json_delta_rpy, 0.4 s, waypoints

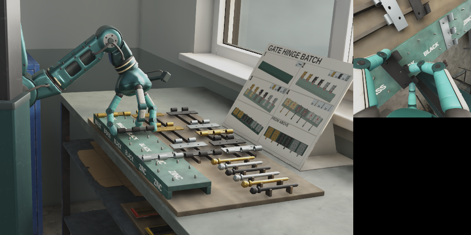R 121 -344 73, -42 -22 -88, -79 57 24, 68, tips 0 -60 152, 1 1 139, -57 33 152. Base. Camera -1248 -491 476, 96 3 -26, 5 -100 5

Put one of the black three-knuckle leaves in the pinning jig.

{"arm": {"position": {"x": -0.1, "y": 0.5, "z": -6.8}, "rotation": {"roll": 0.0, "pitch": -0.1, "yaw": 0.0}, "grip": 0.36, "thumb": {"thumb_x": 0.0, "thumb_y": 40.7, "thumb_z": -8.7}, "index": {"index_x": -0.4, "index_y": 0.4, "index_z": 0.0}, "middle": {"middle_x": 57.0, "middle_y": -24.0, "middle_z": -16.0}}}
